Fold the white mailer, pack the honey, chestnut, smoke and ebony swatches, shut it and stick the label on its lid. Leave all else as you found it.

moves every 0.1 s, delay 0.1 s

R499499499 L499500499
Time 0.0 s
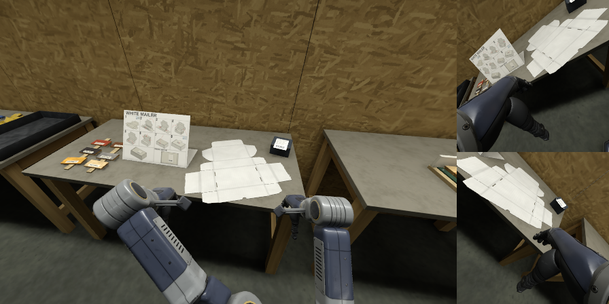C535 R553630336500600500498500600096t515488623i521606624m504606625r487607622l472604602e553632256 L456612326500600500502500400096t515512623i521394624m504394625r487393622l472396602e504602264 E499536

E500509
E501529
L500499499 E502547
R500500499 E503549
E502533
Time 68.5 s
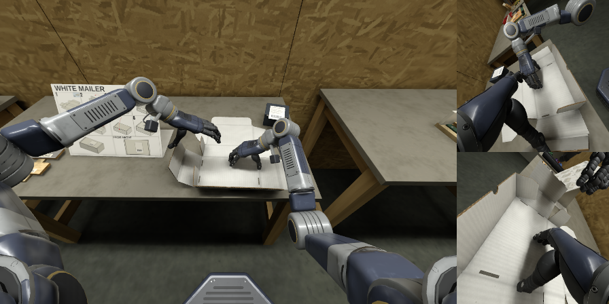C547 R518638361497600502401497517096t515488622i521605624m504607625r487606622l472603603e555614289 L471603355500600499402500481096t515536606i521370607m504370608r487370604l469375583e396552295 E500548

R502480497t500519502i500489501r500489500l500490505 Lt500488509i500513510m500511509r500511510l502509510
R501459498t501512500i500488500m500488500r500489500l500488504 Lt500489508i500513509m500512509r500512509l502510510
R501448497500501500500t500508499i500490500m500488500r500489500l500495502 Lt500493505i500512508m500512508r500512508l501511509
R508458488501506501500i500489500m500488500r500489500l500494501 L500498497501500500500t500496503i500511507m500512508r500512507l500511508
R516474478502512503500t500512500i500497500m500498500r500494500l500499500 Lt500497502i500506503m500505503r500505503l500504503
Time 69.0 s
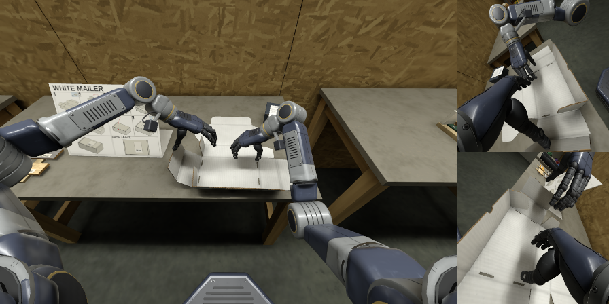C548 R519620358499600500402499518064t515509624i521587626m504588625r488589622l473588609e555610293 L471603354500600499402500481096t515522618i521388621m504387622r487387618l472390598e395551293 E500548

R522489474502516504500t500502500m500499500r500499500 Lt500496502i500504502m500505502r500504502l500504502
R524497473502517504500t500503500i500498500m500498500r500497500l500498499 Lt500493504
R524500473502517504500t501510498i500492499m500493499 Lt500497501m500501500
R523501472503517504500t500498500i500496500m500497500l500498500 L502501499t500492502i500506502m500504501
R523501472503517505500m500499500 L516507499500497500500t500497501i500501500m500500501e507499507
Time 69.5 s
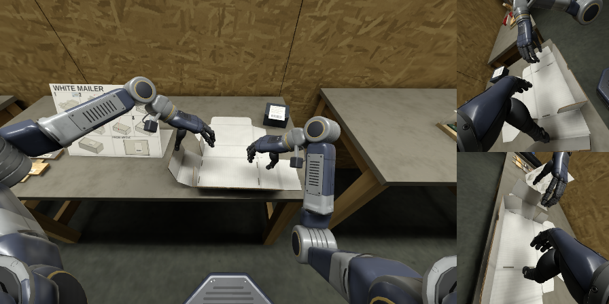C548 R531616344492599506412490547046t516520624i521580625m504581625r488583622l473584609e557620280 L471603354500600500402500481096t515515621i521394624m504393625r487393621l472396602e395551293 E500548

R523501472502517505500 L534515498500494500500t500495502i500502501m499500500e515497514
R522501473502517504500 L541523497500493500500t500499501i500497499m500499500l501501501
R521502474502517504500 L536530498500494500500t500500501
R519503475503517503500 L522537498501496500500
R515506475503517503500 L507542498l500501501e507519505
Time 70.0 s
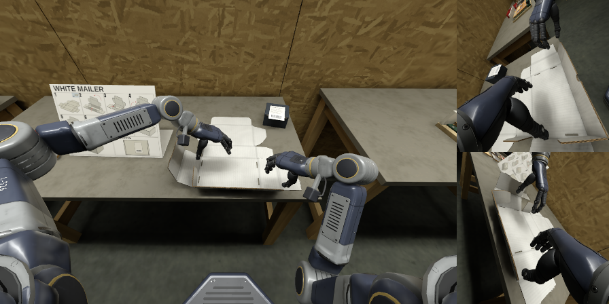C548 R543617330487598516434480573053t515513624i521581626m504581625r488582622l473584609e556628259 L488615354500600499404500472096t515512623i521395624m504394625r487393621l473397602e402553300 E500548

R512508476504517503500e490501447 L500540498e505520502
R510509478505516502500e488495440 L500534499500500500500l499499499e505520501
R508510479505516502500 L500528499e505519501
R507512480504517502500 L500525499e504517500
R505508486503511501500 L500516499e502508500
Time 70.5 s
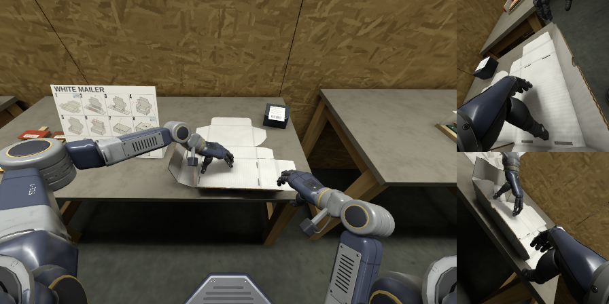C548 R549622319489595528462470588053t515513624i521581626m504581625r488582622l473584609e550628228 L489636354500600499404500471096t515512623i521394624m504394625r487393621l472399604e405564302 E500548

R502502494 L500505499e501504500
Le500501500
hold
Lm499499500
R500500499
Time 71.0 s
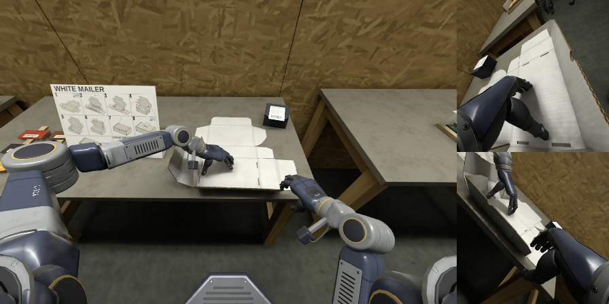C548 R550623317490595530468468589053t515513624i521581626m504581625r488582622l473584609e548625218 L489638354501600500404501471096t515512623i521394624m505394625r487393621l472399604e405566302 E500548

hold
Lm499499501
R500501500
hold
Lm499498500
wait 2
L500502500
L500505500
R501500500 L500507499m498498500
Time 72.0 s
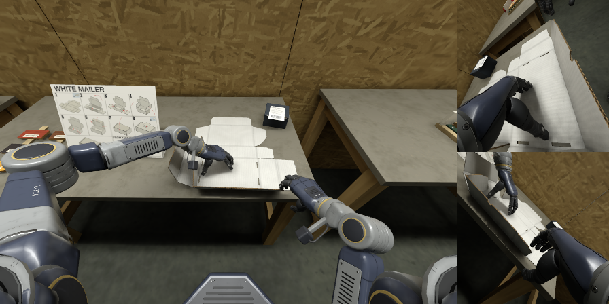C547 R550623317490595530468468589053t515513624i521581626m504581625r488582622l473584609e549625218 L489638354501600500404501471096t515512623i521394624m504394625r487393621l472399604e405566302 E500548

L499510499
L499512499
L499513500t501500500m498497501
L499514500
L498515499
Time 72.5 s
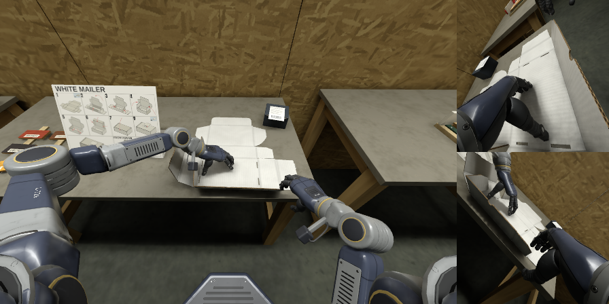C547 R550623317490595530468468589053t515513624i521581626m504581625r488582622l473584609e549625219 L489639355503600501404503471096t514513623i521394624m504395624r487393621l472399604e405568302 E500548

Lt501498501m498495502
hold
L498516499t502497501
Lm497495501
Lm497494501
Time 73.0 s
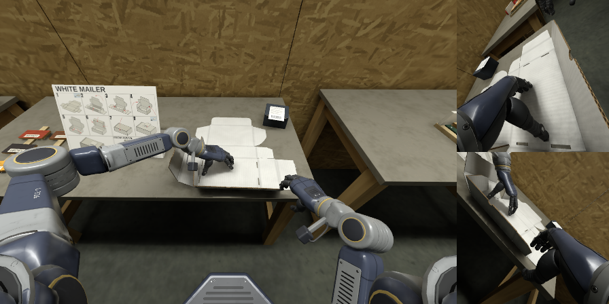C547 R550623317490595530468468589053t515513624i521581626m504581625r488582622l473584609e549625219 L490638355503600502404504471096t515513623i521394624m504395625r487393621l472399604e405569302 E500548

R500506501500501500500 Lt502497501
R499519500501501501500
R499527501501501501500 Lm497493501
R500524506501501501500
R500515515 Lt502497501m497493501
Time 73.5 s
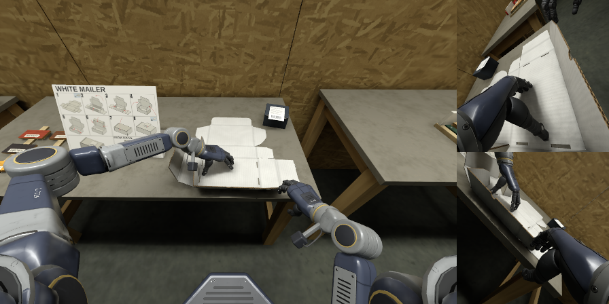C547 R550631318490594532470467589053t515513624i521581626m504581625r488582622l473584609e548622212 L489638355503600502404504471096t515512623i521394624m504395625r487393621l472399604e405569302 E500548

R499505526497500500500 L499517500
R495499535492500499500 Lt503498501
R488489537490500498500m501500501 L499518500t504498501m497493500
R482489532489500497500 L499518500t504498501
R475492526490500496500 Lt504498501
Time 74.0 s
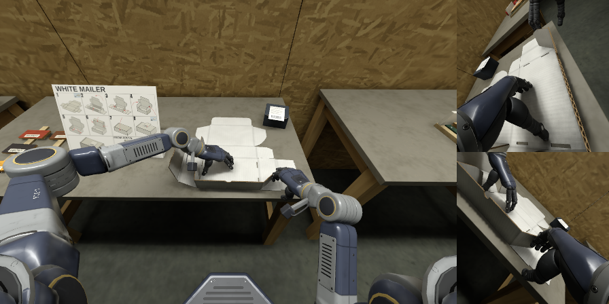C547 R545629332492597523469475592053t515513624i521580626m504581625r488582622l473584609e552628230 L489638355504600502404504471096t515512623i521394624m505395626r487393621l472399604e405569302 E500548

R470496518493500497500 L499517499t505498500m497492500
R467500507499500500500i500502500m499500500 Lt504498500
R467503495505500502500 Lt504497500m497497500
R471505482509500503500 Lt501496501m498500501
R476507474512500504500i500501499 Lt500496501m498502501
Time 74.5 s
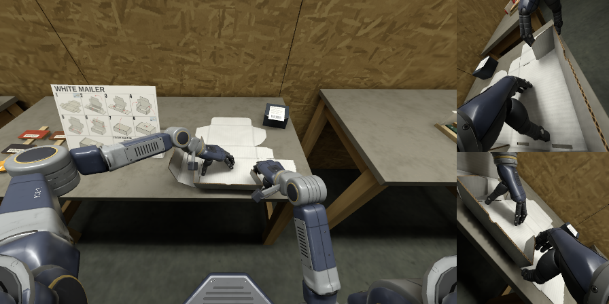C547 R528628335493598521469478593054t515513624i521581626m504581626r488582622l473584609e555630242 L489639355503600502404503471096t516514621i521394624m503388624r487393621l472398604e405569302 E500548

R482512470512500504500 Lt503495502m498503502
R488513474509499503500 Lt500495502m499504502
R494507487i501500500 Lt503494502m499506502
R499502498501500501500 Lt502494502m500507502
Ri501499500 L498517499t505494502m500508503
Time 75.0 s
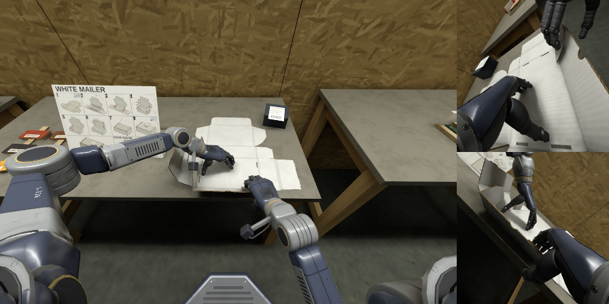C547 R521633323488593536470463588055t515513624i521583625m504581626r488582622l473584609e559624215 L489639355502600502404502471096t515515622i521394624m502387624r487393621l472398604e405568302 E500548

R503499507498500499500i500498501 L498517498t504493502m500509503
R508493519493500498500 Lt502492502i501500500m500510503
R514489528489500497500 Lt500493503i500501501m501509503
R519490530488500496500 Lt499490503i500504501m501509502
R524491523489500496500 Lt499492503i500503501m501507502
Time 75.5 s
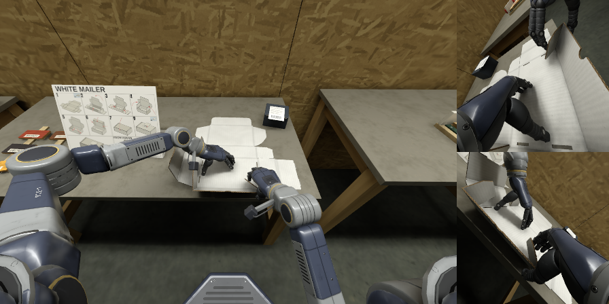C547 R525629331491596525470474592054t515513624i521581626m504581626r488582622l473584609e556628229 L490639356502600502404503471096t516515622i521395624m503388624r487393621l472398604e406568302 E500548

R529490511492500497500 Lt499491503
R531489500494500498500
R530487493 Lt499492503
R525480491 Li500499500
R516466493499500500500 Lt499493502
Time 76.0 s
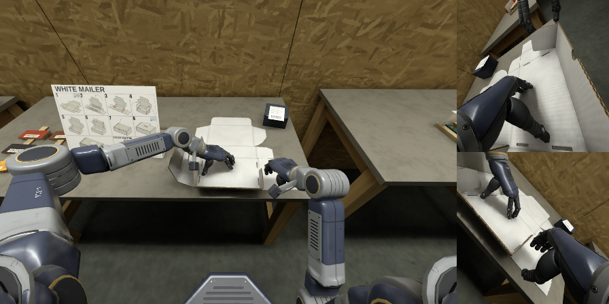C547 R541623333495599514469486594054t515512624i521581626m504581626r488582622l473584609e554630248 L490639355502600501405503470096t516515622i521397625m504389623r487393621l472398603e406568302 E500548

R508463496 Lt499494502i500499500
R503480499
R500496501
Lt500493502
R500500501
R500500501
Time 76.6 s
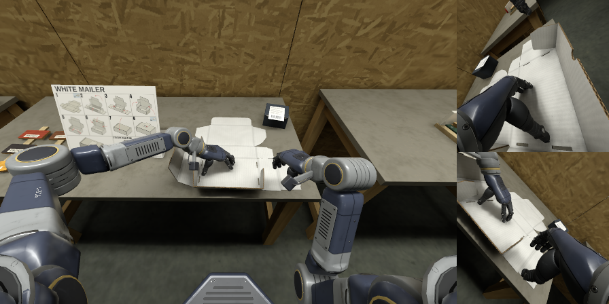C547 R544611331495599513469486594054t515512624i521581626m504581626r488582622l473584609e555628260 L490639355502600501405502470096t515516622i521396625m504389623r487393621l472398603e406568302 E500548

Ri500501500m500500499
Rt500496501i499506501m500491496r500496499
Rt500487501i497515501m501474483r500478491l501487499
Rt500480500i495519499m502465464r501463472l505464487
Rt500481498i495517497m502474458r503464456l506457465
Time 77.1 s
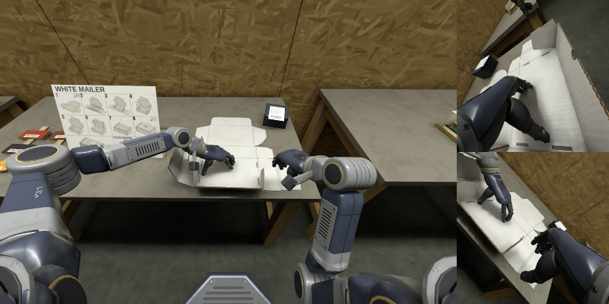C547 R544611331495599513469486594059t515504625i519593627m504562614r488567616l473575609e555628260 L490639355502600501405502470096t516516622i521396625m504388623r487393621l472397603e406568302 E500548

Rm501488472r502481459l504472454
Rr500497476l501491468
Rm500499494r500500492l500500485
Rm500501495r500500495l500501496
R500502505500498499500t500505501i500493501l501501497 Lt499490503i500501500
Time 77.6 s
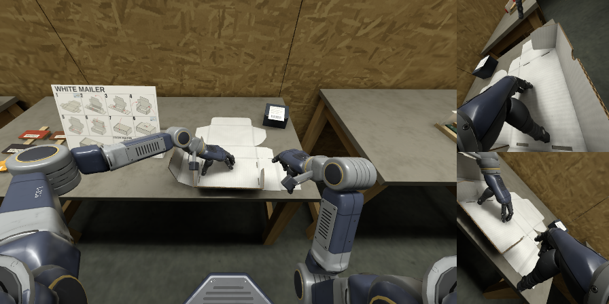C547 R544611331495599513469486594070t515488623i515604624m506543577r489540570l478538562e555628260 L490639355502600501405502470096t516516622i521396625m504388623r487393621l472397603e406568302 E500548

R502505514498493498500t500511501i500488501 Lm500507502
R503507522497490498500t500514501i500489500
R503508525497489498500t500511497i500494498 Lt500490503
R502508525497488498500t500510492i500492489
R502507524497488498500t501512483i501488482
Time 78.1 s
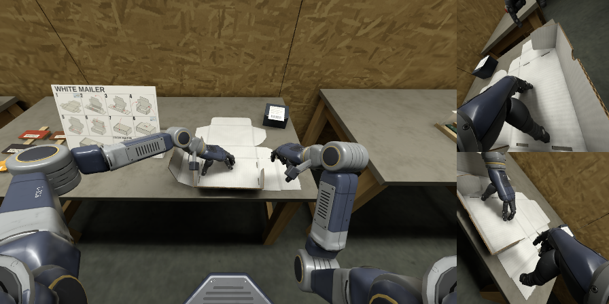C547 R545614340497600508454491588047t515504623i515589625m506544574r490540567l479539560e557626267 L490639355502600501405502470096t515516622i521398625m503389623r487393621l472397603e406568302 E500548

R502507524497489498500t501510485i501490484
R503508524497489498500t500511490i501491492
R503508524498488498500t499503499i499500501r500500499
R502508524498488497500t500507498i501494498m501500498r500500498l500500498
R502508524497489497500t501504499i501495499m501500500r500500499l499500500
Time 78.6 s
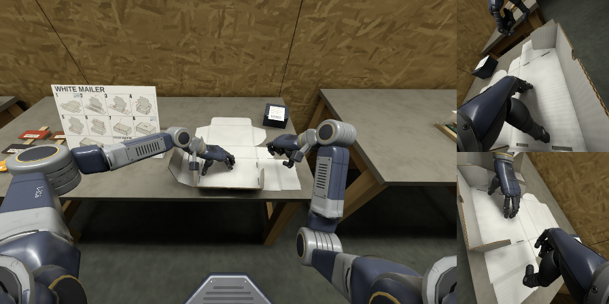C547 R547618353500600502434499576026t516518608i516576609m506544574r490540566l479539560e560620279 L490639355502600501405502470096t515516622i521398625m503389623r487393621l472397603e406568302 E500548

R502508524497489498500l500500501
R502508524497489498500m500500501r500500501l500500501
R503509524498489497500t500501500
R502512524498488497500i500497499
R502515524497488497500t500507498i501492497m500500497r500500497l501500497
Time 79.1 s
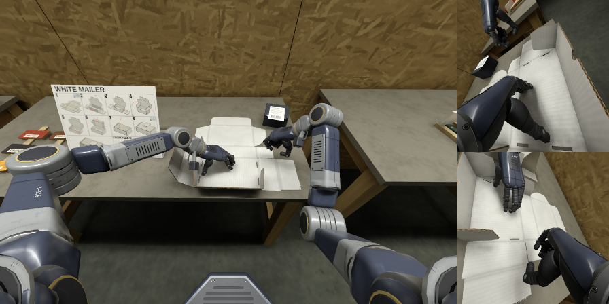C547 R548623366506600497420507559019t517523606i517570607m507544574r490540566l478539560e563612291 L490639355502600501405502470096t516516622i521398625m503389623r487393621l472397603e406568302 E500548

R502518523497489496500t500501500i500501500m499500500r500501500l501500500
R502523522497490495500t500499500m500500501r500500501
R501527521497491494500t500497501i499505502
R501529521498491494500
R501525518499493496500
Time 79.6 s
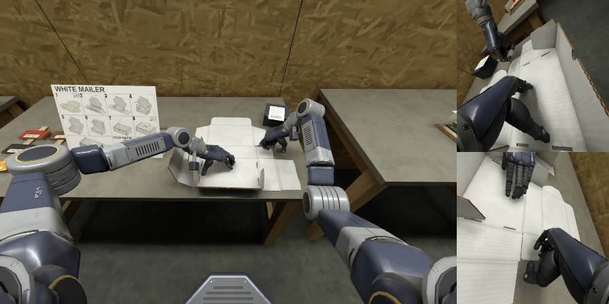C547 R549635379516598492410518541018t517524606i517570607m506544574r490540566l479539560e564601301 L490639355502600501405502470096t516516622i521398625m503389623r487393621l472397603e405568302 E500548

R501513509499496498500
hold
hold
hold
hold
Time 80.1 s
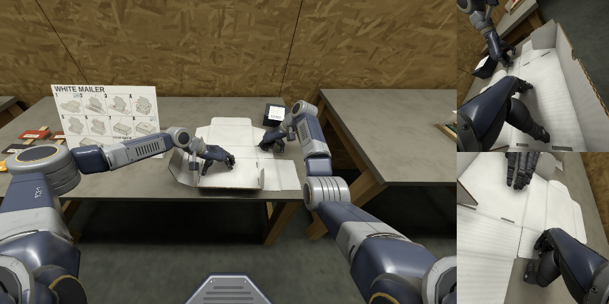C547 R550640382519598492409521536018t517524606i517570608m506544574r490540566l479539560e563596305 L490639355502600501405502470096t516516622i521398625m503389623r487393621l472397603e405568302 E500548

hold
R499501501
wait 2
R500500501
hold
Ri502496502m499494499
Ri503495502m499499493
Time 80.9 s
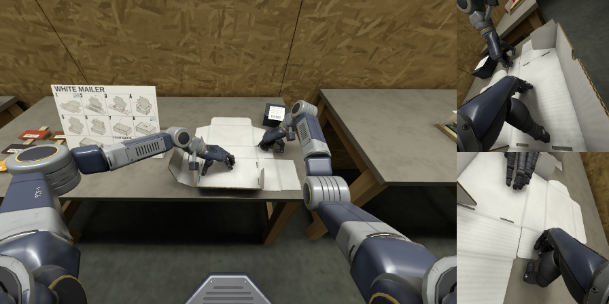C547 R550640382519598492409521536018t517524606i517570608m506544574r490540566l479539560e563596306 L490639355502600501405502470096t516516622i521398625m503389623r487393621l472397603e405568302 E500548

Ri503491496m499499493
Ri503491496m500499493
Ri502491495m500498495
Ri501492495
Ri500492494
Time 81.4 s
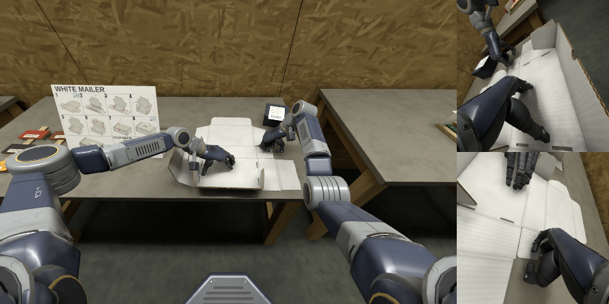C547 R550640382519598492409521536010t517524606i521558605m506540565r490540566l479539560e563596306 L490639355502600501405502470096t516516622i521398625m503389623r487393621l472397603e405568302 E500548

Ri500493494
Ri500493493
Ri499494493
Ri499494493
Ri499495493
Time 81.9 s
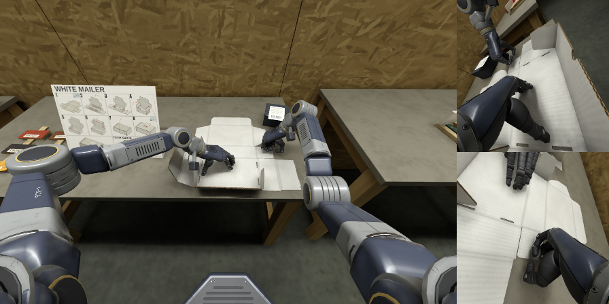C547 R550640382519598492409521536004t517524606i521547594m506540564r490540566l479539560e563596306 L490639355502600501405502470096t516516622i521398625m503389623r487393621l472397603e405568302 E500548

Ri500495493
R500501500i500496493
R499507500i500496492
R498514501i499497492
R493511501i499497492
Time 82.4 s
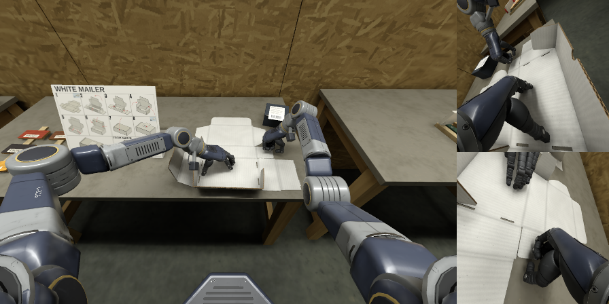C547 R550641382519598492409521536001t517524606i521539583m506540564r490540566l479539560e563596305 L490639355502600501405502470096t516516622i521398625m503389623r487393621l472397603e406568302 E500548

R488502501i500498493
R488492501i500498495
R490482500
R487477501
R483478501
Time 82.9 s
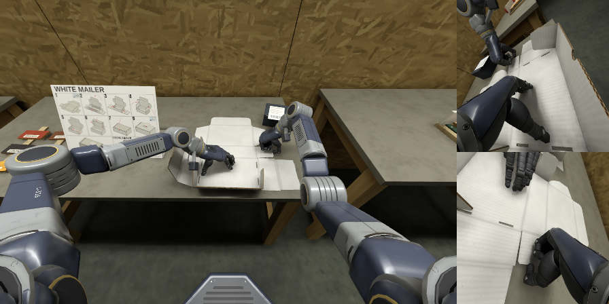C547 R546640382519598492409521536001t515521608i520535573m506540564r490540566l479539560e561596306 L489639355502600501405502470096t516516622i521398625m503389623r487393621l472397603e405568302 E500548

R480481501
R477484501
R473488501500500501500
R471494501501500503500
R471500501501500506500
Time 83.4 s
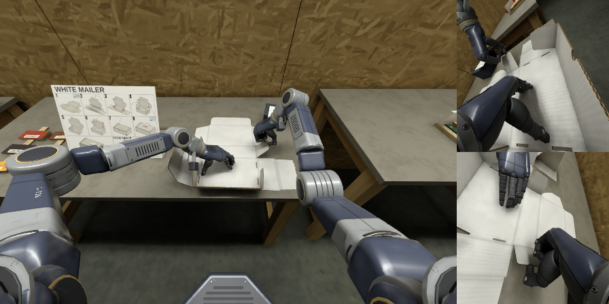C547 R537628383519598493409520536002t516520608i520535572m506540564r490540566l479539560e558593309 L489639356502600501405502470096t515516622i520398625m503389623r487393621l472397603e405569302 E500548

R473505501502500508500
R476509501503500509500
R478511501504500511500
R479512501504500511500
R478509501504501511500
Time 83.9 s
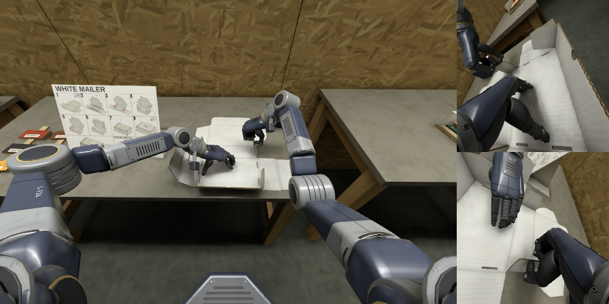C547 R523628383505600498407505536000t517524606i520535572m506540564r490540566l479539560e554597306 L490639355502600501405502470096t516515622i521397625m503389623r487393621l472397603e406568302 E500548

R480512501504500510500
R484517501504500508500
R487520501503500507500
R490522500502500506500
R494516500501500504500
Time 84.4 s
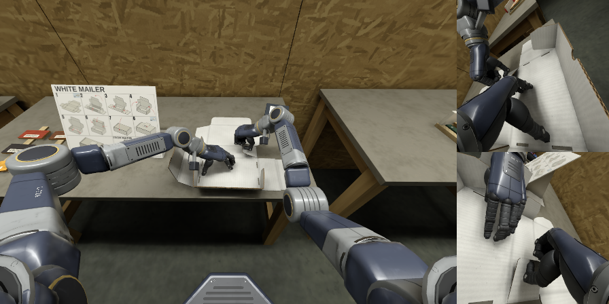C547 R513635384487599505408486536000t517524606i520535572m506540564r490540566l479539560e551603301 L490639355502600501405502470096t516515622i521397625m503389623r487393621l472397603e406568302 E500548

hold
hold
R501501500
R507491500499500498500
R515477500498500495500
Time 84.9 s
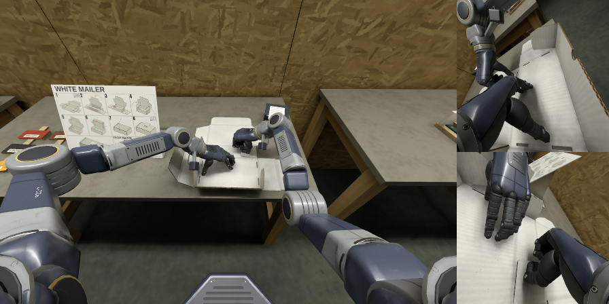C547 R511639383484599506408483536000t517524606i520535572m506540564r490540566l479539560e551604300 L490639355502600501405502470096t516515622i521397625m503389623r487393621l472397603e406568302 E500548

R521472500498500495500
R525473500499500497500
R528471499
R530467496500500501500
R536479490498500498500
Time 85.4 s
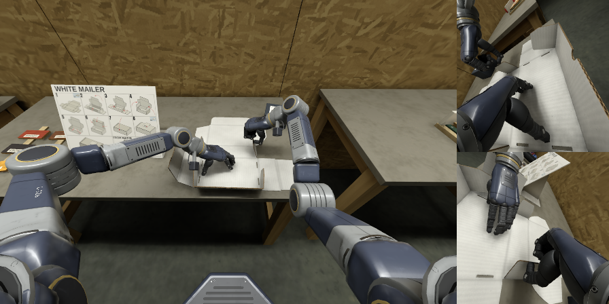C547 R525623383490599504408489536000t517524606i520535572m506540564r490540566l479539560e555600303 L490639355502600501405502470096t516515622i521397625m503389623r487393621l472397603e406568302 E500548

R542495484496500492500
R545503481496500489500
R545505480495499489500
R541512478495498490500
R537520475496497491500
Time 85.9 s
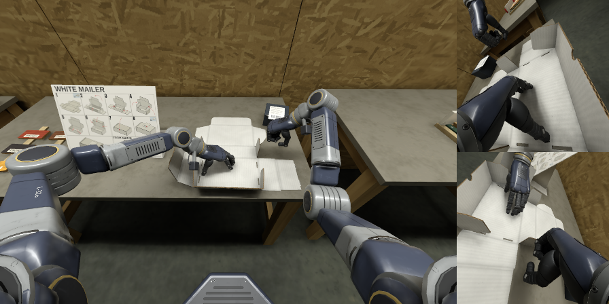C547 R549621373505600498407505536000t517524606i520535572m506540564r490540566l479539560e564601301 L490639355502600501405502470096t516515622i521397625m503389623r487393621l472397603e406568302 E500548

R534524472497496492500
R532526472497495493500
R528531474497496494500
R523536477498497496500
R513526486
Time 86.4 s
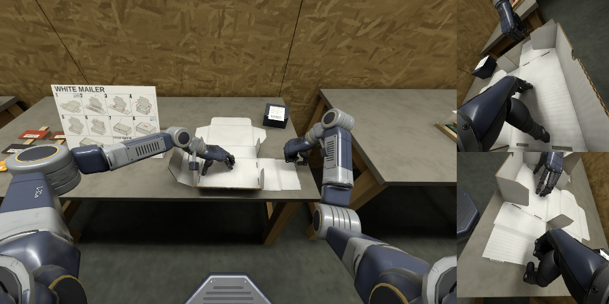C547 R568636358519598494406519529000t517524606i520535572m506540564r490540566l479539560e571610291 L490639355502600501405502470096t516515622i521397625m503389623r487393621l472397603e405568302 E500548

R504510496
R500501500500500499500
R499500501
R499501501
R499507501
